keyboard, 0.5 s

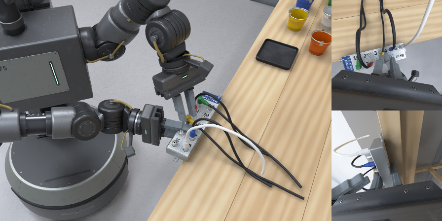R 59 686 509, 97 0 -25, 0 100 0, 22. L 52 619 516, 23 92 -32, -81 -1 -58, 19. Camera 1497, 0 76 65, 100 0 0

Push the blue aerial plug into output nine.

R> f5 i1 j1 x21 L> d12 f19 s29 k2 e1 l2
